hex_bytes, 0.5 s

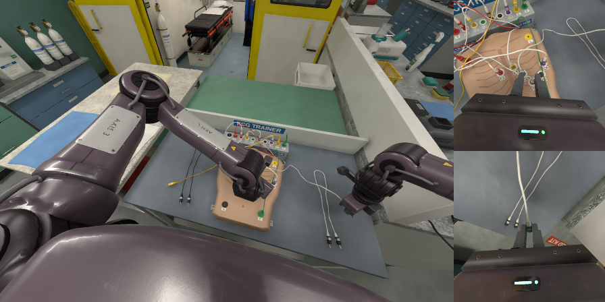R 445 569 157, 22 97 -8, 88 -17 44, 12. L 135 557 271, 38 79 49, 73 6 -68, 22. Base. Camera 717, 0 80 60, 100 0 0

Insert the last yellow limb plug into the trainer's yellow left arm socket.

C405A05A97B7A509BFFFF5463C46807CD46B971C41800800800
